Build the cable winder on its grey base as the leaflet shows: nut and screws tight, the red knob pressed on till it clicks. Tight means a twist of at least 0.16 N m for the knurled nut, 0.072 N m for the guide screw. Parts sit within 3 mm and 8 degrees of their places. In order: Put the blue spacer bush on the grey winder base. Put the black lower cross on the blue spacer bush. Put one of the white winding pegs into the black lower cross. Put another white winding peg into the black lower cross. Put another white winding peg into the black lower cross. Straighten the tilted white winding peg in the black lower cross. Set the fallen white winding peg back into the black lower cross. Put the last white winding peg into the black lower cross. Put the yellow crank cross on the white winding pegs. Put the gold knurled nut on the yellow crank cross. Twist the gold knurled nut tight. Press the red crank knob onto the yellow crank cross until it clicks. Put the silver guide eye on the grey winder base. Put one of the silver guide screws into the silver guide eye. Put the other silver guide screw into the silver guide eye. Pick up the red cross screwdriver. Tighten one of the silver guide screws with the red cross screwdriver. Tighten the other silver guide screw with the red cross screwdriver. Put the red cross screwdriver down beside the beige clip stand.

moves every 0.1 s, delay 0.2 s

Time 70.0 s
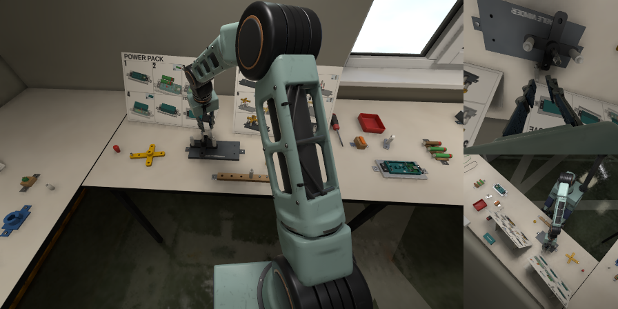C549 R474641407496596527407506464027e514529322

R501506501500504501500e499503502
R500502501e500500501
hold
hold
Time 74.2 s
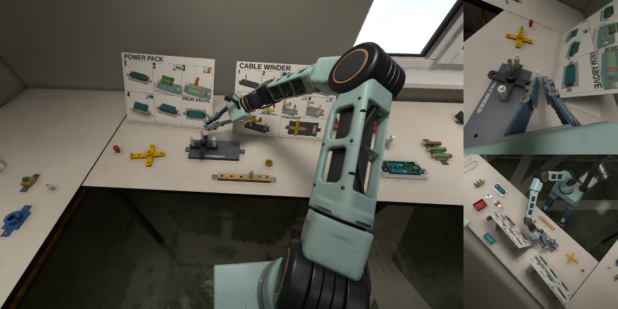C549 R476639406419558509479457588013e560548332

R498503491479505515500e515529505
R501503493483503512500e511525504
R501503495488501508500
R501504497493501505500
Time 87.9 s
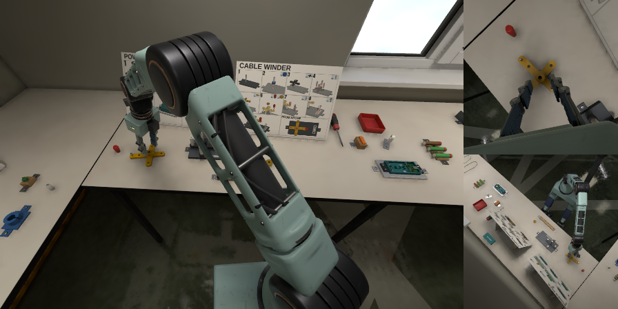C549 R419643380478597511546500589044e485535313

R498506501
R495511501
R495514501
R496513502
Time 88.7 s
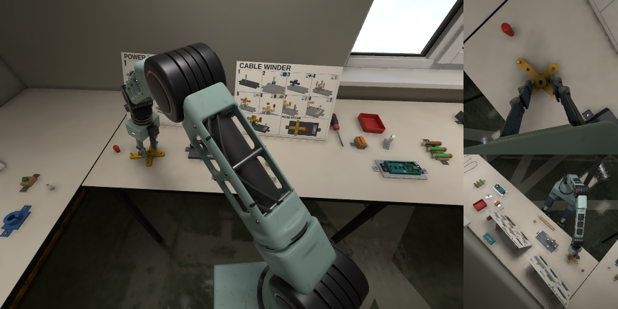C549 R416650381478597511546501589044e482539315

hold
R500500500500500500460
R500500500500500500460
R500500500500500500460
R500500500500500500463
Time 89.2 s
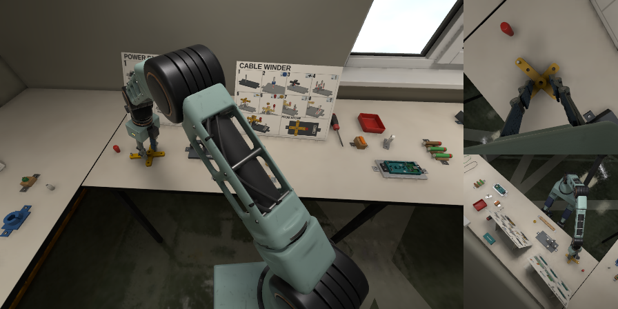C549 R416651381478597511546500589044e482540315

hold
hold
hold
hold
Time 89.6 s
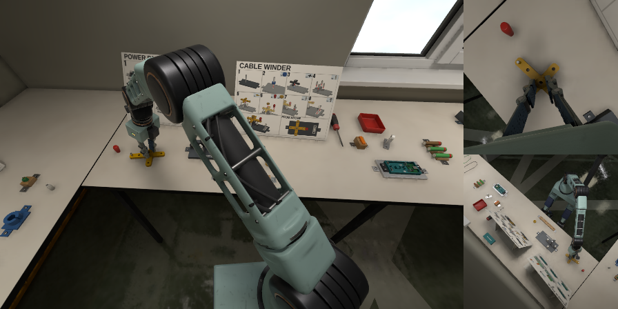C549 R416651381478597511546500589024e482540315

R501492500501494499500
R503484500502486497500e508495502
R509478501503474493500
R516478503503464491500
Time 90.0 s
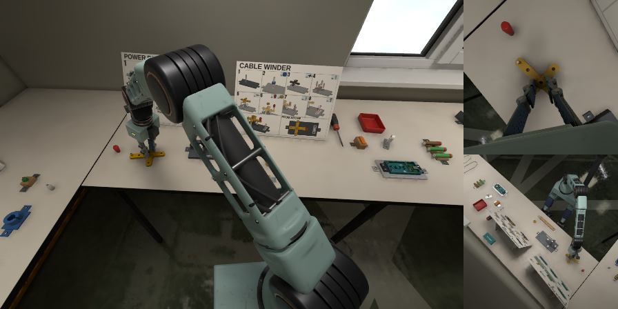C549 R416650381478597511543500590024e483539315

R521477504503459491500
R524478505502458491500
R525480505501457491500
R527481505500456492500
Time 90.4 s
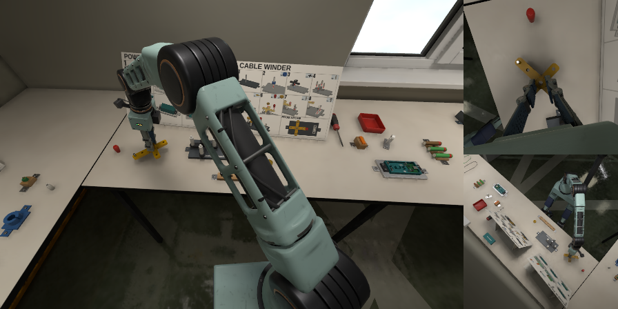C549 R422640382485599506494493600024e488537317

R528482504499456493500
R528482504498456493500
R528483505497456494500
R529484505496456495500
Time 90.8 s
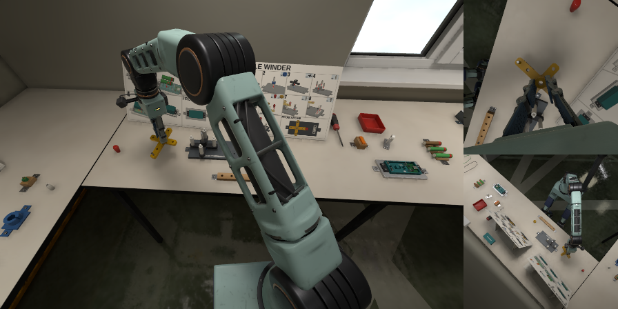C549 R434631384495600501433496574024e494536320

R530485505495456495500
R530485505494456496500e513505511
R531487505492456496500e514507512
R532489506492457497500
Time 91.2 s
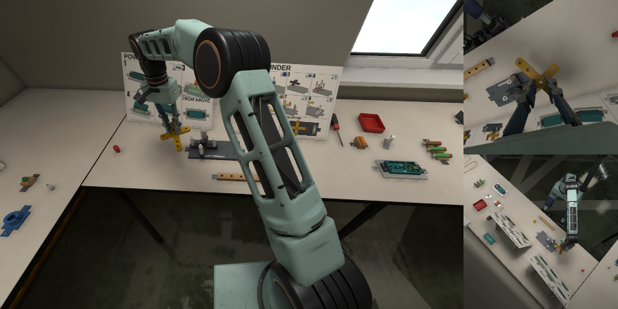C549 R447623386504600495401505516024e499536323

R530493505491459498500
R529496504491461498500
R525501504492467499500
R520504503493474499500
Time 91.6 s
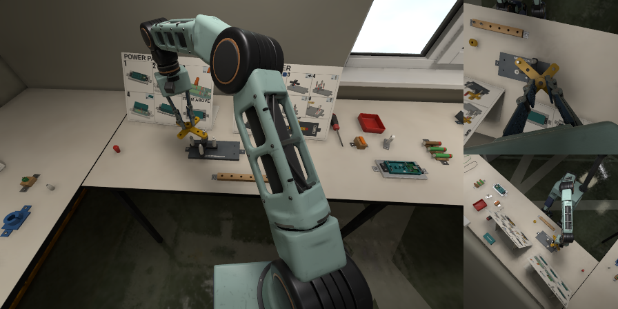C549 R460619388513598489412506453024e505538327

R512507502495484499500
R506509501498492500500
R502506500499497500500
R501502500500499500500
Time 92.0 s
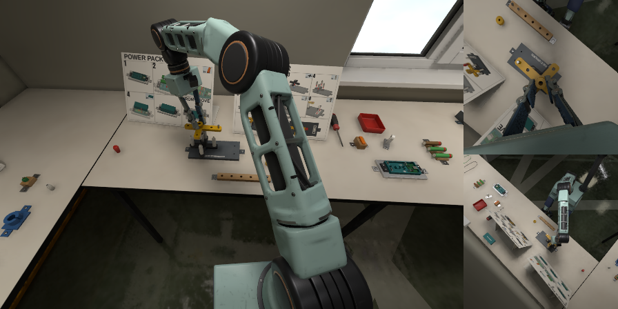C549 R469620389519597485438501422024e508541330

hold
hold
hold
R500502500
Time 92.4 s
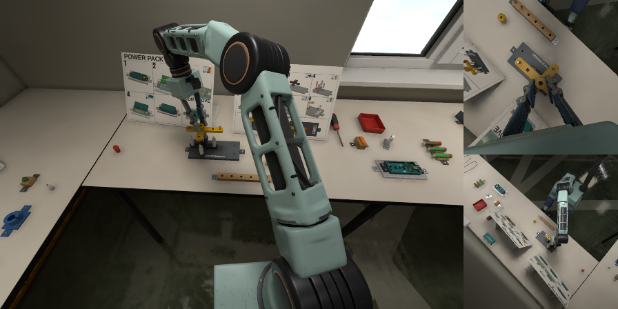C549 R470622389520597485440500420024e508541330

R500504500
R500505500
R500507500
R500513500
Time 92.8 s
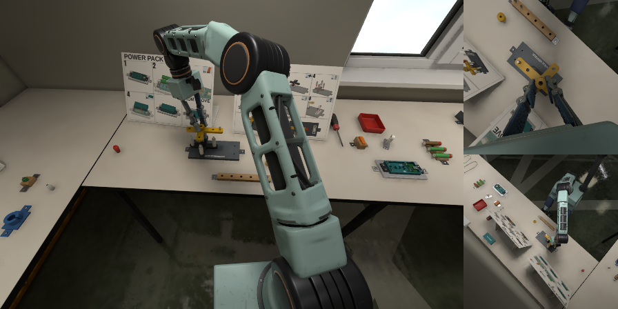C549 R470623389520597485440500420024e509541330

R500519500
R500519500
R500515500
R500508500
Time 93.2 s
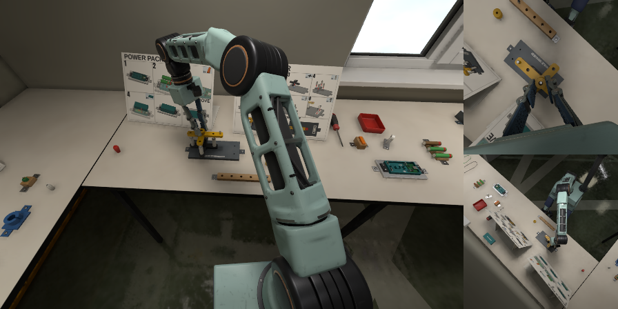C549 R470629389520597485440500420024e508543331

hold
hold
R500500501
R500499501
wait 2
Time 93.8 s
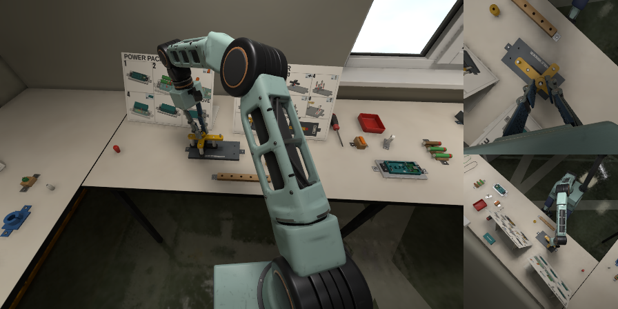C549 R470632389520597485440500420024e508544332

R500499501500500500515
R500499501500500500514
hold
R500500499
R499494500500499500500
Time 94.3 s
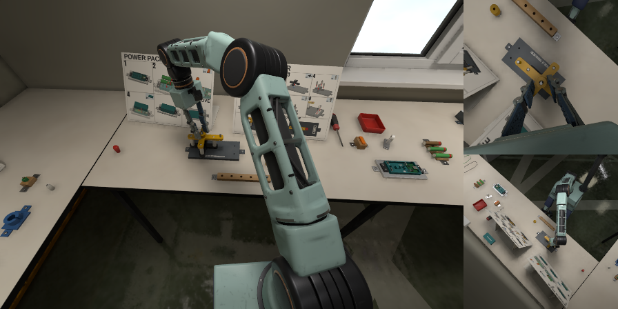C549 R470632389520597485440500420038e508544332

R498484502499497501500
R505480500499491503507
R520485496499481506500
R535492491499474508500
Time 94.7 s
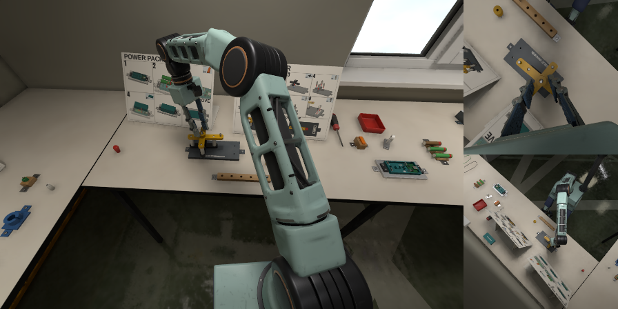C549 R469627390519597485443499418038e508543332

R545499487499471508500e550469483
R550506485499472508500e551474481
R551510485499474507500
R549513485499475506500
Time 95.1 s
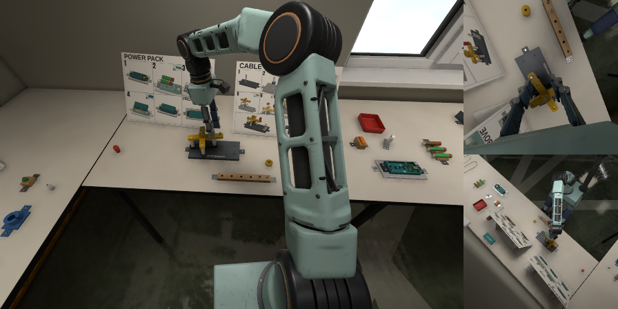C549 R485625385513599491480493402045e524531326

R549515484500476505500
R549516485500477505500
R549517485501477505500
R548518485501478504500
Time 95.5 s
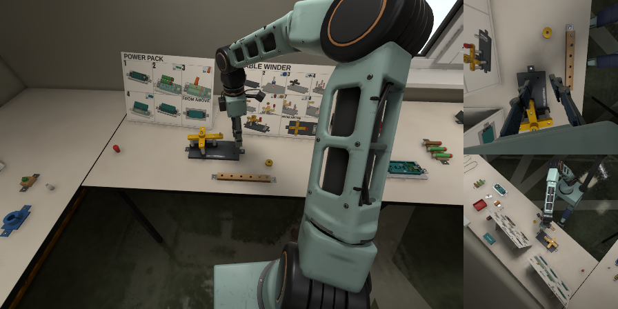C549 R507631378507600495517494402045e542522316

R546519485501480503500
R540519488501483503500e530502488
R533518490501486503500
R523516493501490501500
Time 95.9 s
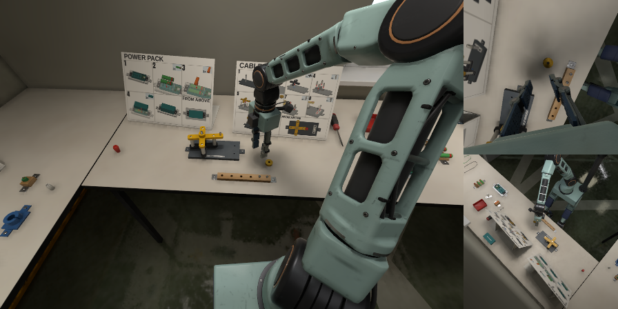C549 R528639372501600498548498412045e556520308

R512512496501494500500
R505508498
R503504499
R501501500500500500500
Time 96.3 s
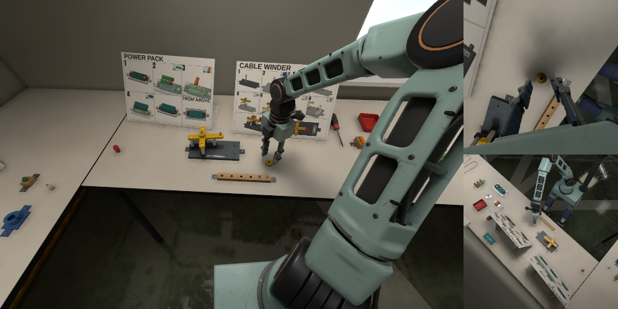C549 R536645369499600500559500419045e564521305

hold
hold
hold
hold
